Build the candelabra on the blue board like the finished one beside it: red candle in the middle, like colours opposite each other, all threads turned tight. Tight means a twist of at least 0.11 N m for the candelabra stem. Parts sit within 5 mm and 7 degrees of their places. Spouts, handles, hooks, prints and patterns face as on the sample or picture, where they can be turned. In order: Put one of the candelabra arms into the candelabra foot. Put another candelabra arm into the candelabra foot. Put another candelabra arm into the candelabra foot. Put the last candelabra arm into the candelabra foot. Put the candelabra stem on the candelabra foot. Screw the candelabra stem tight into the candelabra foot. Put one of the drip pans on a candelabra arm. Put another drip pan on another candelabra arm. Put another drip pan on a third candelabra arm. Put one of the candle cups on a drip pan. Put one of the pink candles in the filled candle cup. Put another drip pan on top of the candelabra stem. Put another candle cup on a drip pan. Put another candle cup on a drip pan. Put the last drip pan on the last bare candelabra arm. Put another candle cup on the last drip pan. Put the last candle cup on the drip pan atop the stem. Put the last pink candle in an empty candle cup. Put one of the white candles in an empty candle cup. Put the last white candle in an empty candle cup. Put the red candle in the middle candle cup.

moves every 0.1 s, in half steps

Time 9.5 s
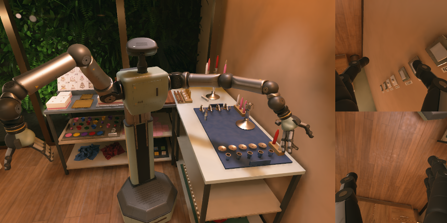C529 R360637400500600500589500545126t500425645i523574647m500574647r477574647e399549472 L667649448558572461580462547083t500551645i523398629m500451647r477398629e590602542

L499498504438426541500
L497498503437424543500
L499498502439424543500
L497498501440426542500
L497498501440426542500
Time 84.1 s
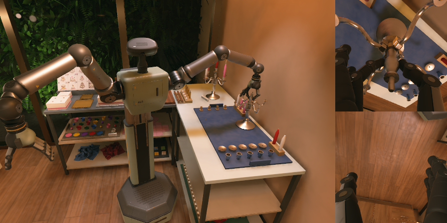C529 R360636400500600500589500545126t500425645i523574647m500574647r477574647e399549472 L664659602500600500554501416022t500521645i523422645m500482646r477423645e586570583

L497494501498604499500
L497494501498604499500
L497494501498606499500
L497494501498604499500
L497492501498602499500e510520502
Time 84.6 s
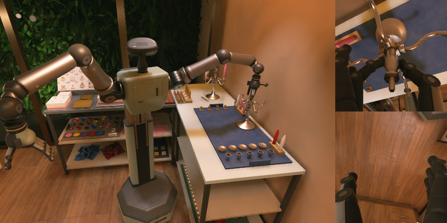C529 R360636400500600500589500545126t500425645i523574647m500574647r477574647e399549472 L664659602500600501458500409022t500522645i523422645m500482646r477423645e589576581

L499492502497602501500e507520505
L497492501498604499500e509514505
L497494501498604499500e504508501
L498494499500604500500e503504503
L497492501500606500500e503504503
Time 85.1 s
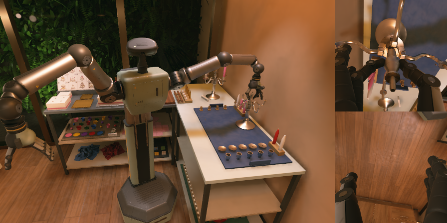C529 R360636400500600500589500545126t500425645i523574647m500574647r477574647e399549472 L665659602500600500401500486022t500522645i523422645m500483646r477423645e591579581

L497492501498604499500e504508501
L497492501498604499500e504510500
L497492501500598500500e506514500
L497492501500558500500
L497492501500520500500
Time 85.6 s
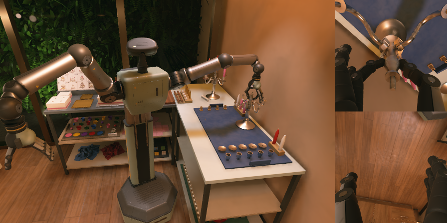C529 R360636400500600500589500545126t500425645i523574647m500574647r477574647e399549472 L664659601500600500424500565022t500522645i523422645m500483646r477423645e592582580

hold
hold
L497492501501500498500t500489496m500514494
L499492502501502498500t500496499m500505499
Lt500501500m500499500
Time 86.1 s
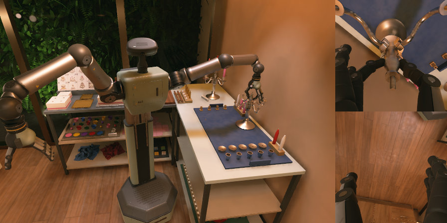C529 R360636400500600500589500545126t500425645i523574647m500574647r477574647e399549472 L664659601500600500427500568022t500523645i523422645m500482646r477423645e592582580

L497494503500492500500
L497496503500454500500
L497498501500414500500t500501500m500499500
L497500501500398500500t500503500m500498500
L497500501500396500500t500504500m500497500
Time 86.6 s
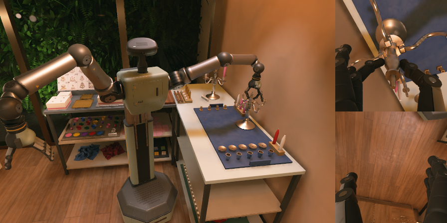C529 R360636400500600500589500545126t500425645i523574647m500574647r477574647e399549472 L665659602500600500402500521027t500525645i523422645m500480646r477423645e591579581

L495498502502396501500
L495498502502394501500t500501500i500490495m500497500r500490495
L496498500500394500500i500483490r500486492
L497498501501396498500i500483489m500498500r500486492e485472507
L497498501503394499500i500487490r500487491
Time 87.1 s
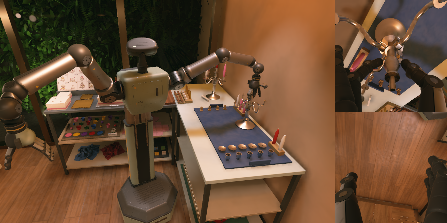C529 R360636400500600500589500545126t500425645i523574647m500574647r477574647e399549472 L665659602500600500430499429034t500527645i523408638m500476646r477411639e587572583

L496496500502396501500i500491493r500490493
L496498500502398501500i500494495r500492494
L495498502502398501500i500496497r500495496
L497498501501396498500r500496497
L497498501503396499500i500498498
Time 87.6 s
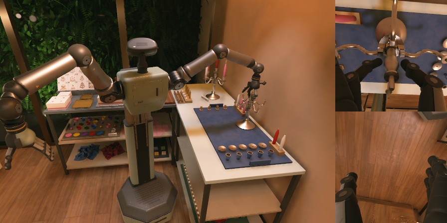C529 R360636400500600500589500545126t500425645i523574647m500574647r477574647e399549472 L664659602500600500522500402034t500527645i523399631m500476646r477399630e584567586

L496498500502396501500
L496498499502396501500
L498498499502396501500i500498498
L498498499502398501500i500497497
L498498499501396498500e494496521
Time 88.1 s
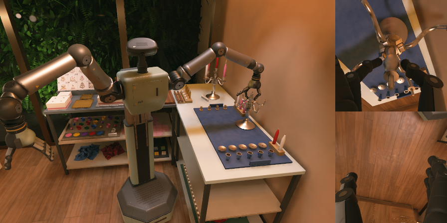C529 R360636400500600500589500545126t500425645i523574647m500574647r477574647e399549472 L664659602499600500594500466034t500527645i523399631m500476646r477398629e582565590

L497498501503396499500
L497498501502394501500
L498500499502398501500
L498498499502396501500
L497498501502396501500
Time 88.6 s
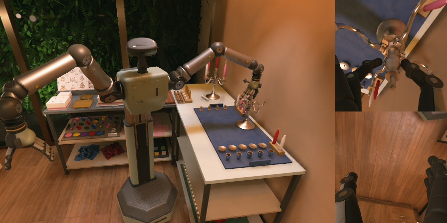C529 R360636400500600500589500545126t500425645i523574647m500574647r477574647e399549472 L664659602500600500579500561034t500527645i523399631m500476646r477398629e582566595

L497498501502396501500e503504503
L497498501502394501500t500497500i500498498m500501501e501502496
L497496501502394501500t500494500m500504501e501502496
L497498501500402500500t500491499m500508500
L497498501500440500500t500499500m500506500e503502499
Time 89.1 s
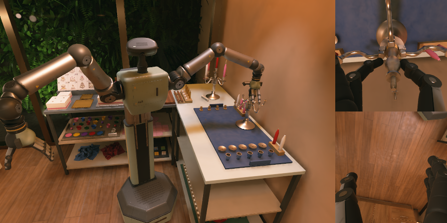C529 R360636400500600500589500545126t500425645i523574647m500574647r477574647e399549472 L664659602500600500494500600028t500524646i523400631m500479647r477398629e582567597

L498498499500478500500m500506500
Lt500496499m500504499
L498498499501508498500t500489497i500500499m500511496r500503503
L497498501500546500500t500483494i500503502m500518492r500506505
L497496501498584499500t500482494i500505504m500520491r500506505
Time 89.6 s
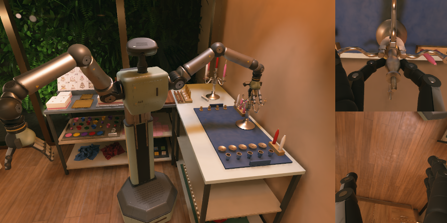C529 R360636400500600500589500545126t500425645i523574647m500574647r477574647e399549472 L664659602500600501498499600022t500523645i523403634m500484646r477400632e582566595

L497496501498602499500t500482494i500505504m500521491r500506505
L497496501498606499500i500504503r500506505
L497496501498606499500r500507505
L497496501498606499500i500502501
L497496501498606499500
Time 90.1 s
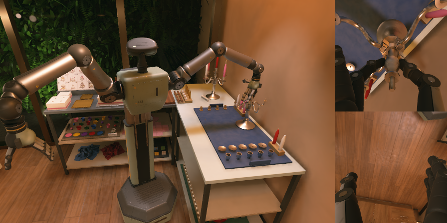C529 R360636400500600500589500545126t500425645i523574647m500574647r477574647e399549472 L664659602500600500583500556021t500522645i523410639m500483646r477410639e582565590

L497496501498604499500i500501501m500522490r500504502
L497496501498604499500t500484494i500504502r500505503
L498494499496604499500
L498494499496604499500r500505503
L497494501499604497500i500504502
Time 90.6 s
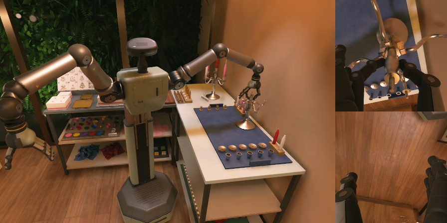C529 R361636400500600500589500545126t500425645i523574647m500574647r477574647e399549472 L664659602499600500592500460021t500522645i523415642m500483646r477415642e584567586

L498494499499604497500
L498494499498604499500i500504502r500501500e509514493
L500494500498604499500
L497494501498604499500i500503501r500501500
L498494499498604499500i500503501r500503501
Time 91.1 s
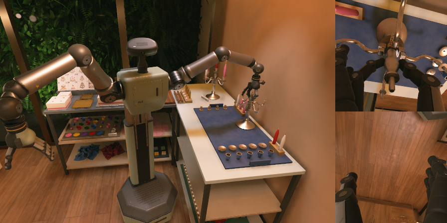C529 R360636400500600500589500545126t500425645i523574647m500574647r477574647e399549472 L664659602500600500517500401021t500522645i523420644m500483647r477418644e587572582

L498494499498604499500
L497492501498604499500e511518500
L498492499498604499500e510518502
L497492501498604499500e513524500
L497492501498606499500e510518502
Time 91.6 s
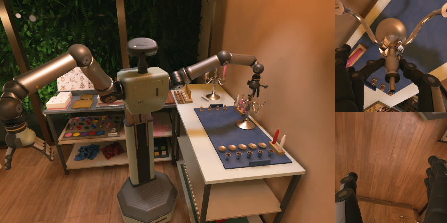C529 R360636400500600500589500545126t500425645i523574647m500574647r477574647e399549472 L664660602500600500426500432021t500522645i523422645m500483647r477421645e590578581

L497492501498604499500e505508504
L497492501498602499500e500502504
L497492501500604500500e501504503
L497492501500604500500e504510501
L497492501500604500500e506510502
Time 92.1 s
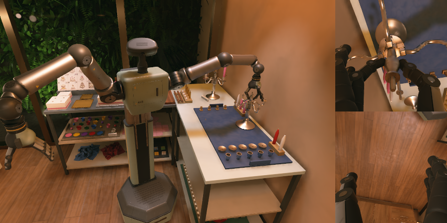C529 R360636400500600500589500545126t500425645i523574647m500574647r477574647e399549472 L665660602500600500403500526021t500522645i523422645m500483646r477421645e591580580

L497492501500596500500e507514503
L497492501500560500500e506510502
hold
hold
hold
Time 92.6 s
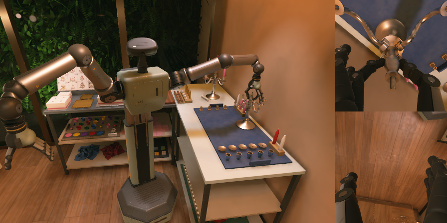C529 R360636400500600500589500545126t500425645i523574647m500574647r477574647e399549472 L664660601500600500426500567021t500522645i523422645m500483646r477421645e592582580

L499492504500500500500t500492498m500512496
L499492504500502500500t500501500m500501500
Lm500499500
L497494503501492498500
L497498503500456500500t500500499m500499499
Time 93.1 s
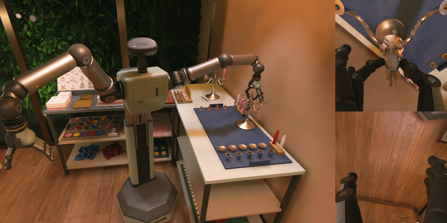C529 R360636400500600500589500545126t500425645i523574647m500574647r477574647e399549472 L665659602500600500425500566026t500524646i523422645m500481647r477421645e592582580

L497498501500416500500t500501500
L497500503500396500500t500505500i500498499m500495500r500498499
L496498500500394500500t500505500i500488493m500494500r500488493
L496498500502394501500i500483491r500486492
L497498501502394501500t500500499i500484490r500486492
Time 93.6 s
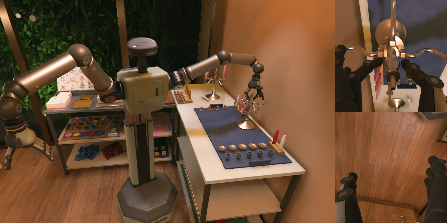C529 R360636400500600500589500545126t500425645i523574647m500574647r477574647e399549472 L665659602499600500402499482035t500529645i523411640m500476647r477412640e590576582

L497498503502396501500i500488491m500499500r500489493
L495498502503396499500t500498500i500496497r500491493
L496498500501396498500i500495496r500494495
L496498500500394500500t500499500e483474511
L497498501502396501500i500496496r500496497
